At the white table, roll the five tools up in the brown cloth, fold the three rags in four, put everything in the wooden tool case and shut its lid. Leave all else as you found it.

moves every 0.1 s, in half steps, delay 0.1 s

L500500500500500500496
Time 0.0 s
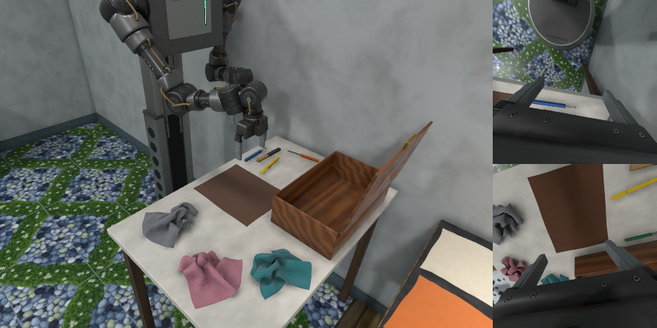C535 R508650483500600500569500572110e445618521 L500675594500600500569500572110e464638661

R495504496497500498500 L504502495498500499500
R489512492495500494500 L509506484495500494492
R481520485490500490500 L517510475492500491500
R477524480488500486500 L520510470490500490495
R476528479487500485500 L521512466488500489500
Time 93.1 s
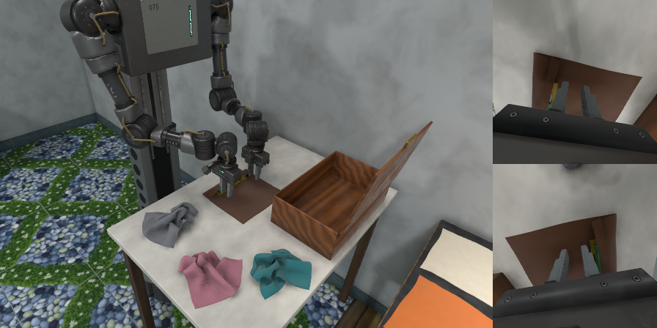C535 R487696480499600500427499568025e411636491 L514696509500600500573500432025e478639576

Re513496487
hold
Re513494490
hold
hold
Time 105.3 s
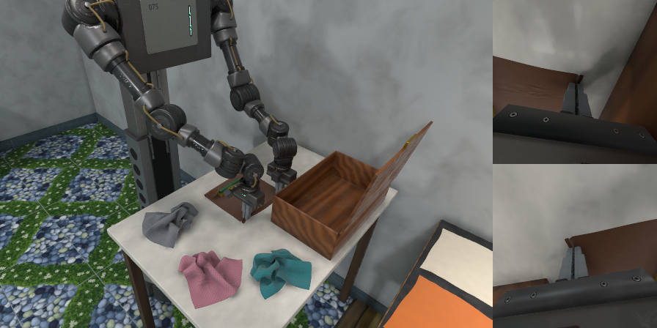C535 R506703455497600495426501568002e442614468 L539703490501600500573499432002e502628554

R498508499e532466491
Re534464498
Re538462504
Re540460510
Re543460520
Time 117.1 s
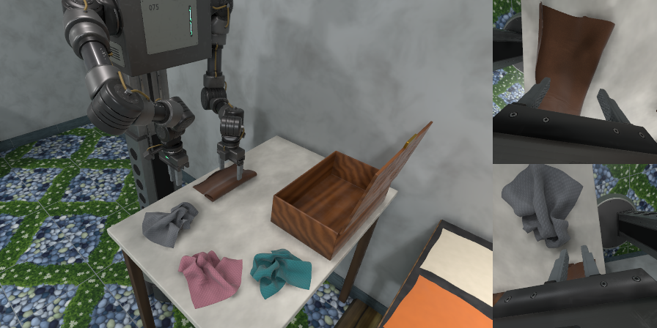C535 R442676470500600500428501570025e424579418 L490691504500600500573500432090e469640576

hold
hold
L501506496
L500512490501500498496
L501518488
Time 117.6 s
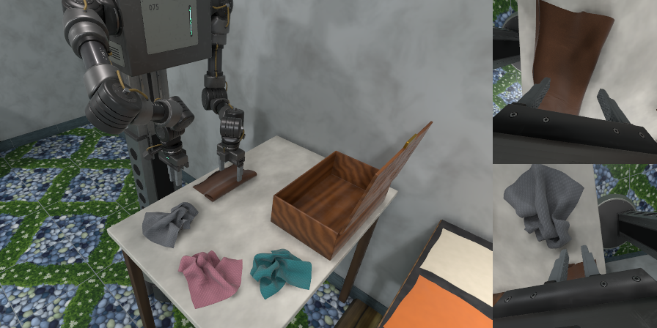C535 R442676470500600499428501570025e424579418 L490691504500600500573500432090e469640576

L500518490
L501520496
L500520497
L500524500
L500524500
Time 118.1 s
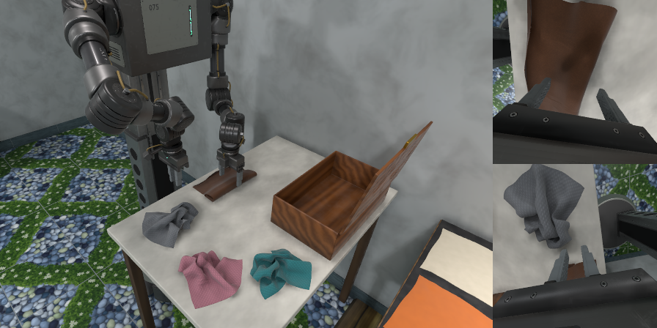C535 R442676470500600499428501570025e424579418 L490696502500600501573500432086e473639575

L502524501
L500520500
L500516500
L500510500
hold
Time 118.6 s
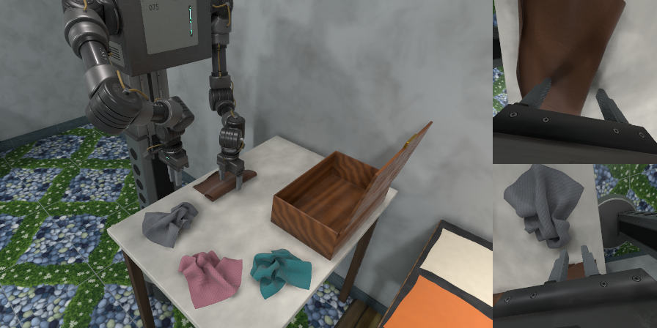C535 R442676470500600500428501570025e424579418 L490702501500600500573500432086e476639576

L499502502
hold
L500500500500500500497
hold
L500500500500500500497
hold
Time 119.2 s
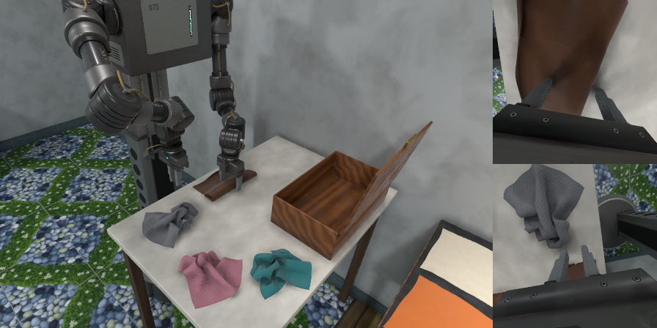C535 R442676470500600499428501570025e424579418 L490702502500600500573500432083e476639576

hold
hold
L500500500500500500497
hold
L501500498500500500497
hold
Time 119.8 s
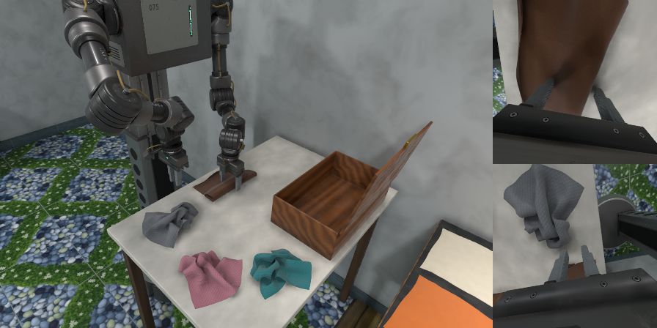C535 R442676470500600499428501570025e424579418 L490702502500600501573500432074e477639576

L500500500499500502496
hold
L500500500500500500497
hold
L501500498500500500497
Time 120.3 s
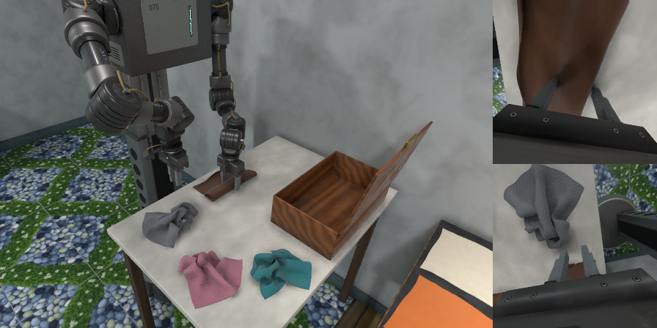C535 R442676470500600499428501570025e424579418 L490702501500600500573500432067e476639576

hold
hold
hold
L500498500498500499497
L500500500500500500497
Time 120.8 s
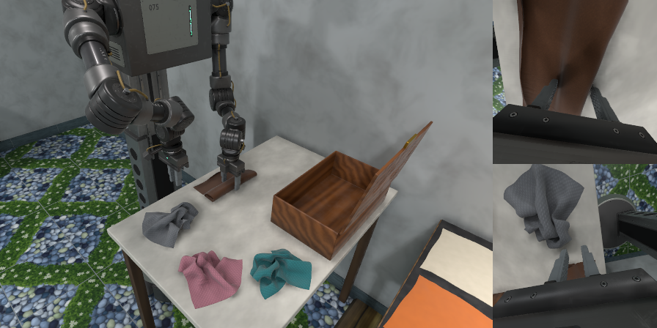C535 R442676470500600500428501570025e424579418 L490702501500600500573500432061e476639575

L500500500500500500497
L500500500
L500500500500500500497
hold
L500500500500500500497
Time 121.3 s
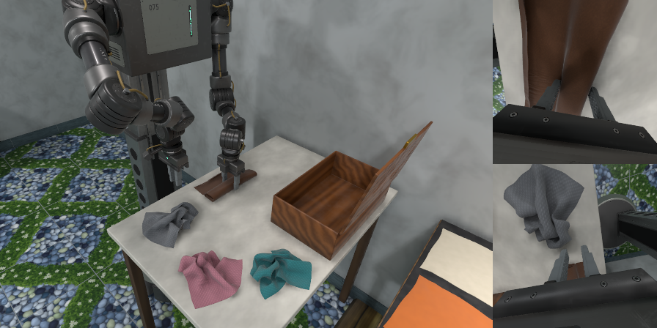C535 R442676470500600500428501570025e424579418 L490702501500600500573500432055e476639575

hold
L500498500500500500497
hold
L500500500500500500497
hold
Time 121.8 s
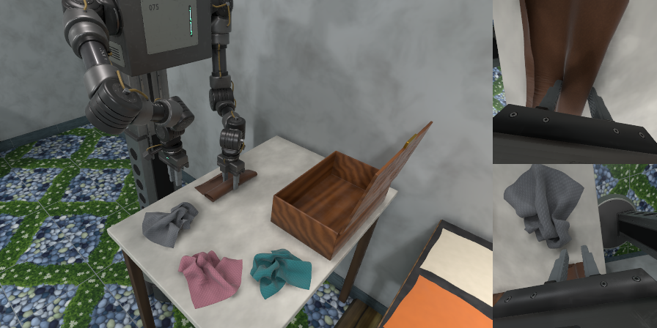C535 R442676470500600499428501570025e424579418 L490702501500600500573500432046e476639575

L502500501500500500497
hold
L500500500500500500497
hold
L500502500500500500497
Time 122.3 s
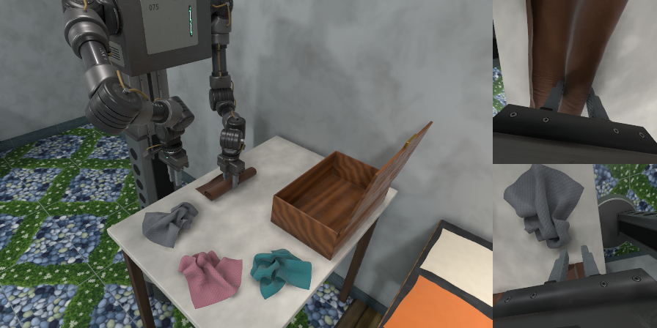C535 R442676470500600499428501570025e424579418 L490702501500600500573500432041e476639575

hold
L500502500500500500497
hold
L500502500500500500497
L500502500500500500497
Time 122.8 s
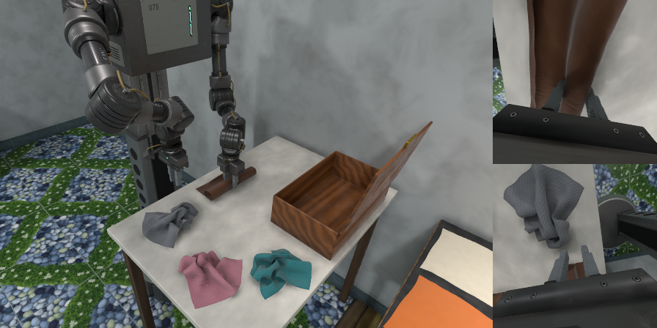C535 R442676470500600499428501570025e424579418 L490702501500600500573500432038e476639575

L500502500500500500497
L500502500500500500497
L500502500500500500497
L500502500500500500497
L500502500500500500497
L500500500500500500497
L500496500500500500497
